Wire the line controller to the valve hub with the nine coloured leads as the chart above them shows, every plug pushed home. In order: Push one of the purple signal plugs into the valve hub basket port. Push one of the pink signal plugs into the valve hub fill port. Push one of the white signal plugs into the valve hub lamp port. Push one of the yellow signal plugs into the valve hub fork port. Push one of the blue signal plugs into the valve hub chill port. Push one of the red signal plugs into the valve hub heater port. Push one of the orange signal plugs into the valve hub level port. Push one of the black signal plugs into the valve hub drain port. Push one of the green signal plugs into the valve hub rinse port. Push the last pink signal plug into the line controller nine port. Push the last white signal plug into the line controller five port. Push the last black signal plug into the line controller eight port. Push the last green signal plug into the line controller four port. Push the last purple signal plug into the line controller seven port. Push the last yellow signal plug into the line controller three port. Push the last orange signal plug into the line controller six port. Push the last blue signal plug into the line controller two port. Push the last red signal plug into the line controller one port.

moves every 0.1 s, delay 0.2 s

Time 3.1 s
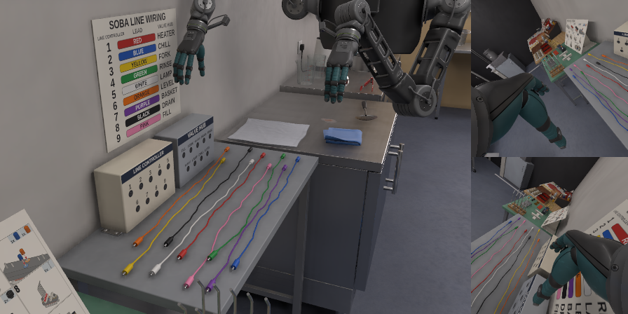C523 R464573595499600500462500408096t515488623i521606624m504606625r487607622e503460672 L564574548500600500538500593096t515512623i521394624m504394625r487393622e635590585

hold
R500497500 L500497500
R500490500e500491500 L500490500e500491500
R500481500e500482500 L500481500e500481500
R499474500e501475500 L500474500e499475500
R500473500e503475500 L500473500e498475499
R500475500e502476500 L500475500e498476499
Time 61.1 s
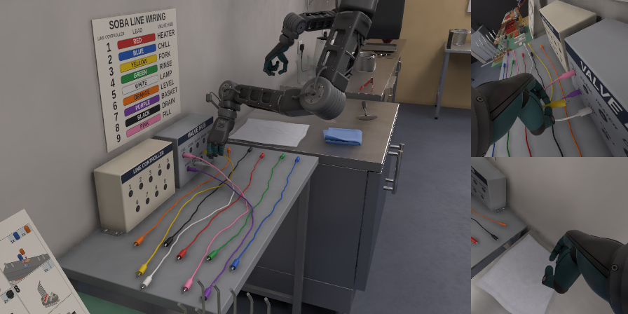C523 R542600719520598495405521523005t517533606i518561608m506543574r490540566e628542772 L478642597489597521528483594000t516462605i519447608m506455563r490458556e556579550

hold
hold
hold
L494501498501499502500e496498499
L488501498501497503500
L486500499
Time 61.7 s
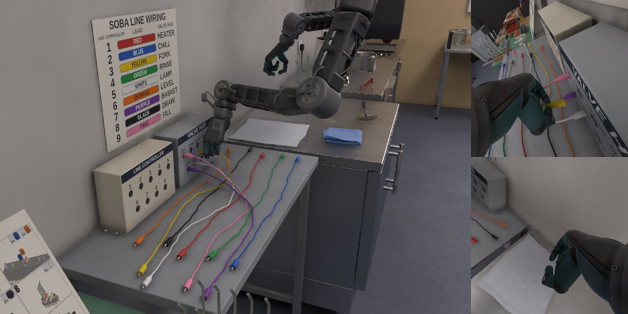C523 R542600719520598495405521523005t517533606i518561608m506543574r490540566e628542772 L475642598489597521527483595000t516462605i519447608m506455563r490458556e554579552

L489499503
L492499503500500501500
L494499503
L495500505
L495500507
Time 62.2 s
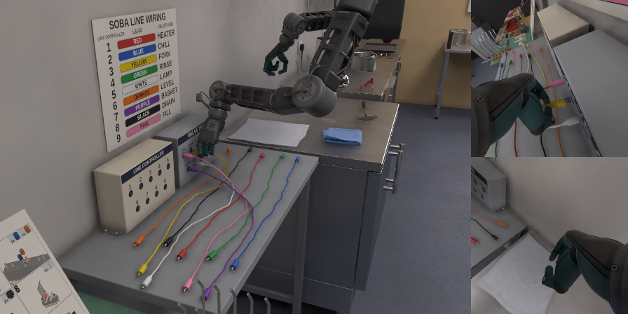C523 R542600719520598495405521523005t517533606i518561608m506543574r490540566e628542772 L470642599486597521525483595000t516462605i519447608m506455563r490458556e551578554

L494499508
L491497508
L491496506
L491495505
L491495505t503491495i502511493r500499500
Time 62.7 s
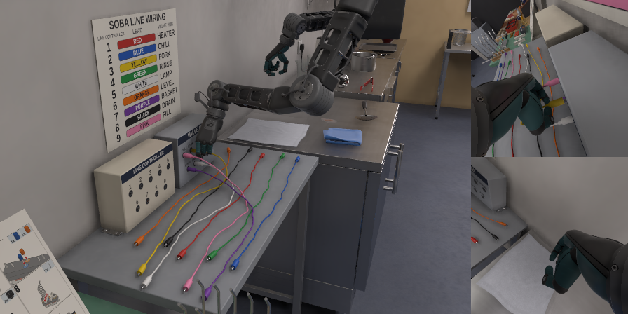C523 R542600719520598495405521523005t517533606i518561608m506543574r490540566e628542772 L468643601486597521525483595000t515461605i519447608m506455563r490458556e550578557

L491496506
L490496506
L490497505
L493497503t503491495
L498498499t504490495i502511493
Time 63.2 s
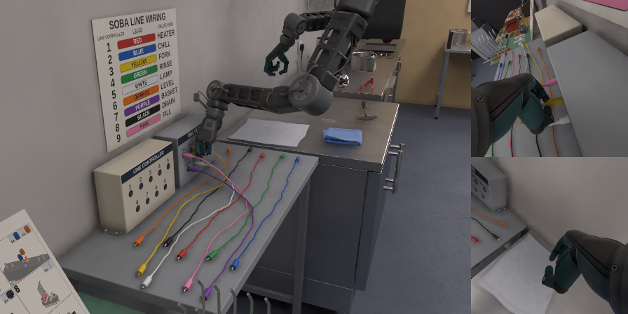C523 R542600719520598495405521523005t517533606i518561608m506543574r490540566e628542772 L468643601486597521524483595000t516458604i520448607m506455563r490457556e549578558

L502499496
L505500495i502511492
L505500495t504489494i503512492
L503500497
L501500499t503490495i502510493
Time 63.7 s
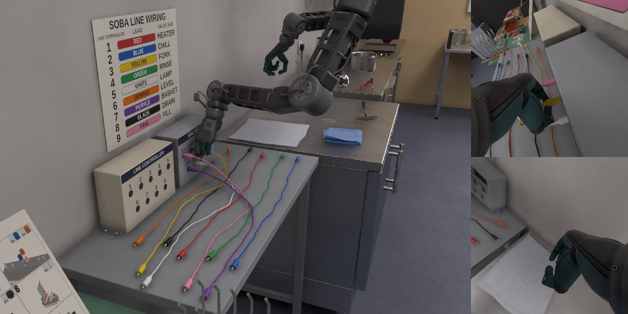C523 R542600720520598495405521523005t517533606i518561608m506543574r490540566e628541772 L467643601485597522525483595000t516459605i519450608m506455562r490457556e550579557

Lt503494497i502507496m500499500
Lt502495498i501505497
L498499501
L493496504
L492495506i501506496
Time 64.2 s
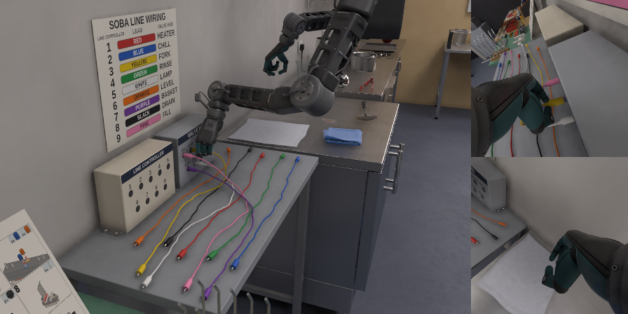C523 R542600719520598495405521523005t517533606i518561608m506543574r490540566e628541772 L468643601485597521525483595000t516459606i519450608m506455562r490457556e551579557

L493494507t503494497
L494494505t503493496i502508494
Lt503491496i502509494
L494495501t503490495i502510493
L494496500t504489494i503511492
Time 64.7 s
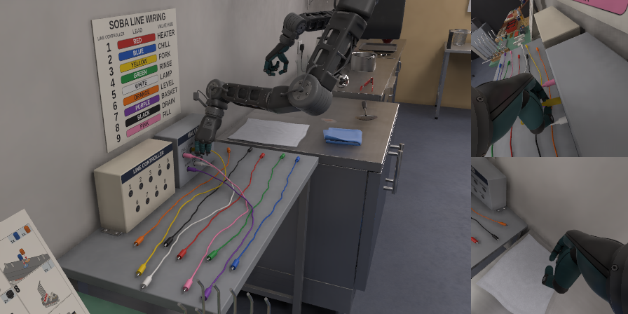C523 R542600719520598495405521523005t517533606i518561608m506543574r490540566e628542772 L467642602486597521525483595000t515459606i519450608m506454562r490457556e549579558

L494498500t504488493i503512491
L495500501
L495500502i503512491
L496500503
L497499504
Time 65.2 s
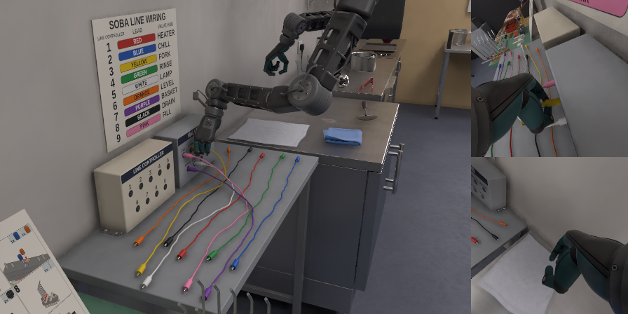C523 R542600719520598495405521523005t517533606i518561608m506543574r490540566e628541772 L467642602486597521525483595000t515459606i519450608m506454562r490457556e549578558

L497499504
L496498504
L493497503
L494498501
L497500499e497498496
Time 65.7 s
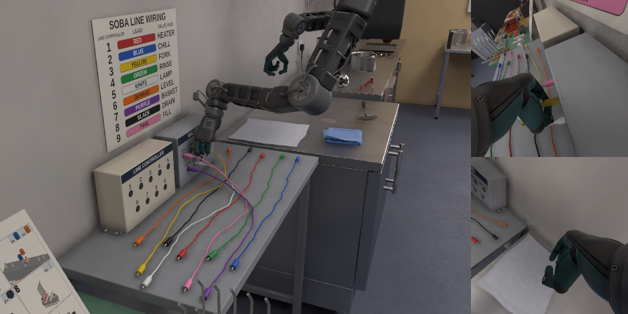C523 R542600719520598495405521523005t517533606i518561608m506543574r490540566e628542772 L467642602485597521525483595000t515459606i519450608m506454562r490457556e549579559

L501501498
L505502495
L506503496
L504502497t503491495i502509493
Lt503493496i502508494
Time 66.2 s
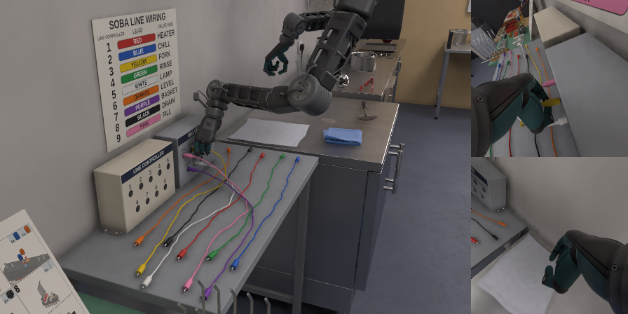C523 R542600719520598495405521523005t517533606i518561608m506543574r490540566e628542772 L467643601485597521525483595000t515459606i519450608m506454562r490457556e549578557

Lt503495497i501506496
hold
Lt503495498i501504497
hold
hold
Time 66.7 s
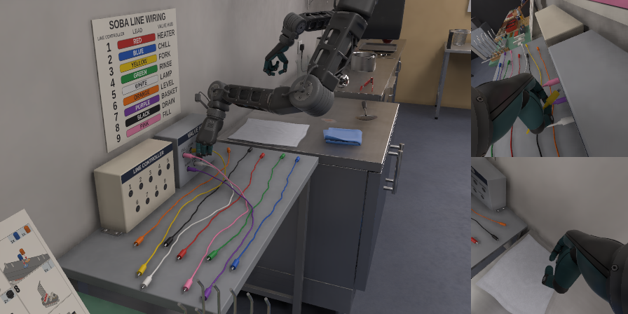C523 R542600719520598495405521523005t517533606i518561608m506543574r490540566e628542772 L468643601485597521525483595000t515459606i519450608m506455562r490457556e550578556

Li501505496
hold
hold
L504499498
L509499496
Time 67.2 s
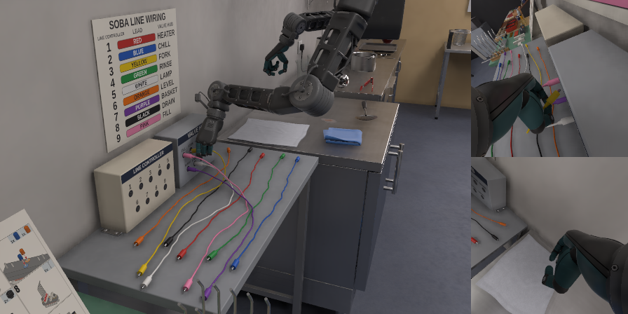C523 R542600719520598495405521523005t517533606i518561608m506543574r490540566e628542772 L468643601485597521525483595000t516459606i519449608m506454562r490457556e550578556

L515499494
L517499493
L513500494
L507500497
hold
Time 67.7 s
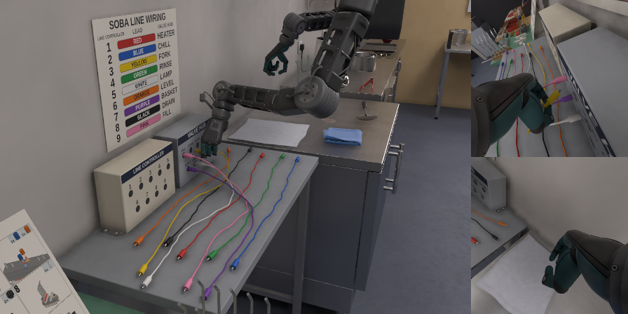C523 R542600719520598495405521523005t517533606i518561608m506543574r490540566e628542772 L473643599485597521525483595000t516459606i519449608m506454562r490457556e554579552

hold
hold
L503496499500502500500
L507492499500504500500
L512488500500508501500
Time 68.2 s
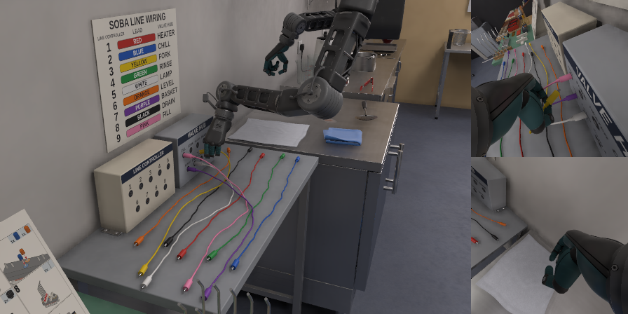C523 R542600719520598495405521523005t517533606i518561608m506543574r490540566e628542772 L475643598485597521525483595000t516459606i519449608m506454562r490457556e555579551

L515487504500511501500
L517490509500515502500t502494497i501506496
L517493514500518503500t503493496i502507495
L516497517500520503500t503491496i502508495e504493485
L513500519501520502500t503490495i502511493
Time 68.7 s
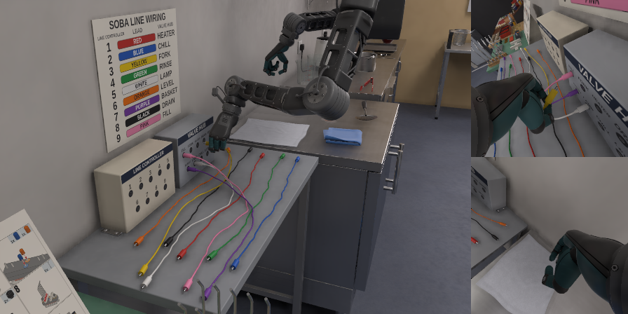C523 R542600719520598495405521523005t517533606i518561608m506543574r490540566e628542772 L481637599487596523540483590000t516459606i519449608m506454562r490457556e559577545

L511504520501519502500t503489494i502512492
L510506520501519503500t503488493i503513491
L510508521500519503500t503488493
L508508519500519503500t503490494i502509493
L505506513500512502500t502495497i501504496m500499498r500499498
